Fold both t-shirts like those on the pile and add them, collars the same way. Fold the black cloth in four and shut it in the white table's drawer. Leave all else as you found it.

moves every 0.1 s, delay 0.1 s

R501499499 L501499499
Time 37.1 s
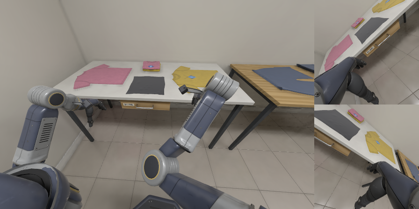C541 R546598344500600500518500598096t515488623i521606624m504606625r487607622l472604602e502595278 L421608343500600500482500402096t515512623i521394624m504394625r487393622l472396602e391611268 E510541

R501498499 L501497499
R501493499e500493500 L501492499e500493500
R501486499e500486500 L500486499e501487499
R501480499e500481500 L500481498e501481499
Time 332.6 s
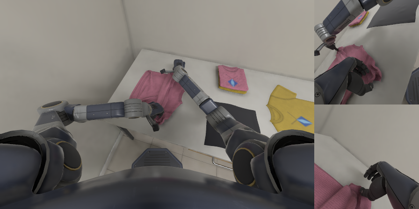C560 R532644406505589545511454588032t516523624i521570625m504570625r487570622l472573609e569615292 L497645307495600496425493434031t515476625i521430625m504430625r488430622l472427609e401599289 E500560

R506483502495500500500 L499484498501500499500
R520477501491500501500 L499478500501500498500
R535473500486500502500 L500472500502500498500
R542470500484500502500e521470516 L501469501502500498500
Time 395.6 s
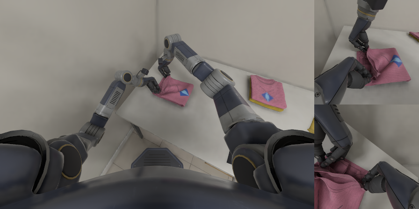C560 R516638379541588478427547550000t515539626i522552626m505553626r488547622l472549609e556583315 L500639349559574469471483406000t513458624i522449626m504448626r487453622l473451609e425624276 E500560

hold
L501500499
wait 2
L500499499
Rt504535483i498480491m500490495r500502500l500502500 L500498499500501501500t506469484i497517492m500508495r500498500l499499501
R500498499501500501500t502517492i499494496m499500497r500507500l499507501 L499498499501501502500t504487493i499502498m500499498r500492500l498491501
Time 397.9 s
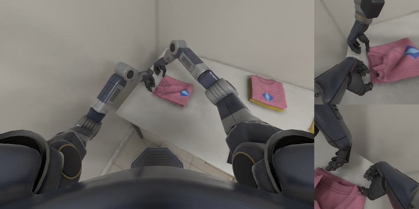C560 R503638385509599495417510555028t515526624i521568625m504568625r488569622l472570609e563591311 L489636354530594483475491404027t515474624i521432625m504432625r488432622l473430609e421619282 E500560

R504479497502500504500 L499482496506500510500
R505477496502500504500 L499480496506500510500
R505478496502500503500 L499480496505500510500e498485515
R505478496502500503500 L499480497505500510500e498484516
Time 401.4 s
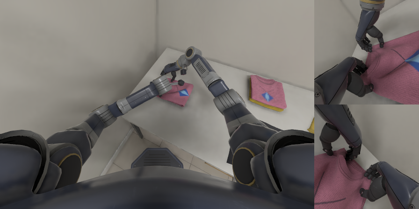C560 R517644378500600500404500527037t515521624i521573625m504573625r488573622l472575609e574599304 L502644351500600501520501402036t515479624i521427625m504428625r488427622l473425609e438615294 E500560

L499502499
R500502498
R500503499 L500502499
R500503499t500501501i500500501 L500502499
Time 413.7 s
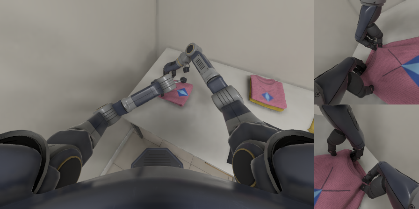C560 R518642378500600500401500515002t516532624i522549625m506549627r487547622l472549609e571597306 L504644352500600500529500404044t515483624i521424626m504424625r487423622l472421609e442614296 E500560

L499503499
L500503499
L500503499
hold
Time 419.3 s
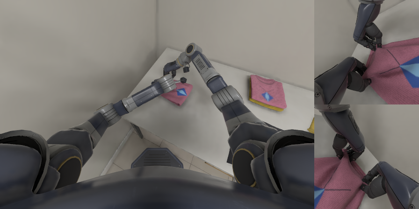C560 R518642379500600500401500515002t516532624i522549625m506549627r487547622l472549609e571597307 L504645354500600500530500404002t515463624i522445625m503446625r487449622l473449610e443614296 E500560

R501495499e504495501 L501498498
R503490498 L502491497
R504487497500501500500 L503487497500501500500
R503487496 L502484497
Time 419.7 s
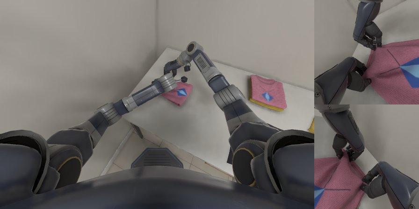C560 R518639378500600500401500515002t516532624i522549625m506549627r487547622l472549609e572595306 L505643353500600500529500404002t515462624i522444625m503445625r487449622l473449610e443613296 E500560

R502487496500501500500 L502482497500501500500
R502487497500501500500 L502483497
R503487498500501500500 L502484497500501500500
R504487497500502500500 L503484497
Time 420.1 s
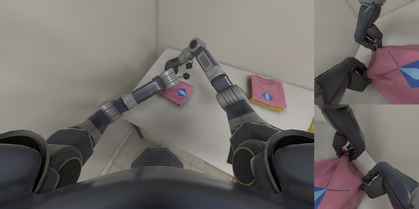C560 R520634377500600500401500517002t516532624i522549625m506549627r487547622l472549609e575595306 L506636352500600500528500404002t515462624i522444625m503445625r487449622l473449610e444611298 E500560

R505484495501502502500 L505482496501501502500
R508481494502501504500 L507480494502501504500
R509479494503501505500 L509479493502501505500
R509479494503501505500 L510479493502501505500e512485511
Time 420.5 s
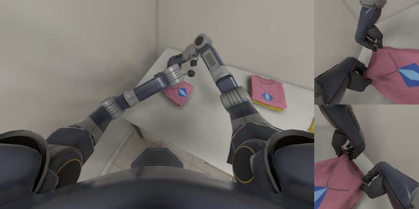C560 R523627375496600502402496519002t516532624i522549625m506549627r487547622l472549609e578595304 L508628350496600502527503404002t515462624i522444625m503445625r487449622l473449610e448608301 E500560

R509480494502501505500 L509479493502501505500e512484510
R508480494502501505500 L508480493503501504500e513486508
R508479494502502505500 L509480494503501504500
R508479493502502504500 L510479493502501505500e513482509
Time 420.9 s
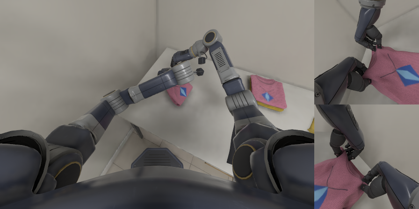C560 R526618373488599506403487521002t516532624i522549625m506549627r487547622l472549609e583596301 L512619348489599506525508403002t515462624i522444625m503445625r487449622l473449610e453601305 E500560

R509479493503501504500 L509478493502501505500e506463518
R508481494503501505500 L507481494502501504500e499452522
R504488496m499488492 L503488497502500503500e498469513
L500496498e500489504
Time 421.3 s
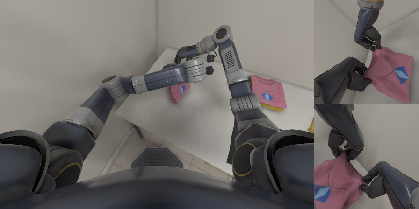C560 R530609371482598510405480522002t516532624i522549625m506549627r487547622l472549609e587597299 L516611346482598509523513404002t515462624i522444625m503445625r487449622l473449610e456587312 E500560

hold
hold
hold
hold
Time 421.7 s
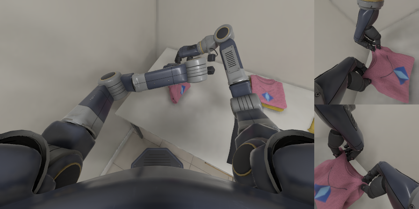C560 R530609371482598510405480522002t516532624i522549625m505549627r487547622l472549609e587597298 L516610346481598510523514404002t515462624i522444625m503445625r487449622l473449610e456584313 E500560

hold
hold
hold
hold
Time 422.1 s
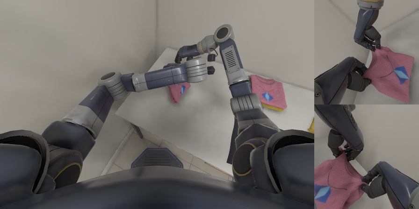C560 R530609371482598510405480522002t516532624i522549625m505549627r487547622l472549609e587597298 L516610346481598509523514404002t515462624i522444625m503445625r487449622l473449610e456584313 E500560

hold
L499499499
hold
hold
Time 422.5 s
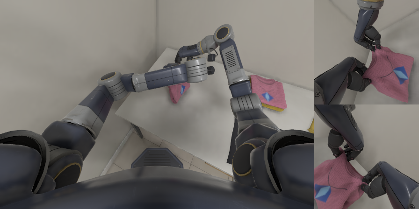C560 R530609371482598510405480522002t516532624i522549625m505549627r487547622l472549609e587597298 L516610346481598509523514404002t515462624i522444625m503445625r487449622l473449610e456584313 E500560

hold
hold
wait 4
R502494498500503500500 L499491498500502499500
R504488496500505500500 L499484497500505499500
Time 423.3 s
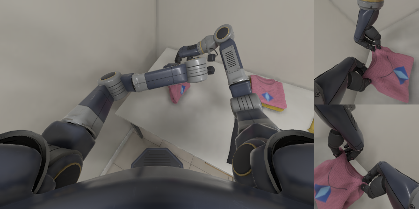C560 R530609371482598510405480522002t516532624i522549625m505549627r487547622l472549609e587597298 L516610346481598509523514404002t515462624i522444625m503445625r487449622l473449610e456584313 E500560

R505485494500506500500 L498482497500506499500
R504484494500506500500e508496497 L498483498500506499500r500502500
R504483495500506500500 L499483498500506500500
R504483495500506500500 L499484498500506500500e496490503
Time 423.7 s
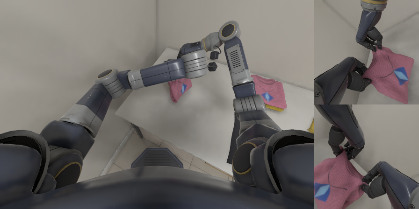C560 R532604370483598511407480530002t516532624i522549625m505550627r487547622l472549609e590596297 L516603345483598511515513402002t516462624i522444626m503445625r487450622l473449610e454581314 E500560

R505484494500506500500 L499484498500506500500e495490503
R504484494500506500500 L499484498500506500500e495490503
R504484494500506500500 L499484498500506500500
R504483495500506500500 L499483498500506500500
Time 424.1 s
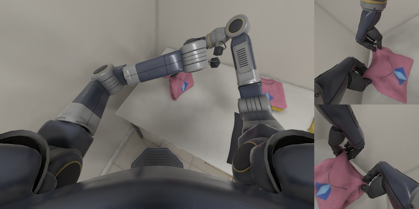C560 R535597368484598513410480539002t515532624i522549625m505550627r487547622l472549609e593595296 L516597345484598512506513401002t516462624i522444626m503445625r487450622l473449610e453577315 E500560

R504484495500506500500 L499484499500506500500
R504485494500506500500 L499485499500506500500
R503488494501507500500 L498489499501507500500
R503493494501509500500 L497493501502509500500
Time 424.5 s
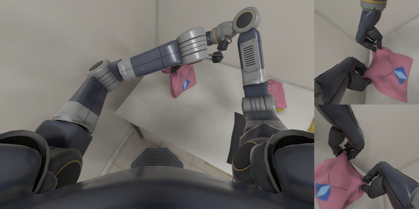C560 R537590366485598514414480547002t515533624i522549625m505550627r487547622l472549609e595593295 L516590345485598514496513401002t516462624i522444626m503445625r487451622l473449610e451574316 E500560

R503496494501510501500 L497495502501510501500l500501500
R503496494502510501500 L497495501501509501500
R503495494502509501500 L497495502502509501500
R503495494501509501500 L497495502502510501500
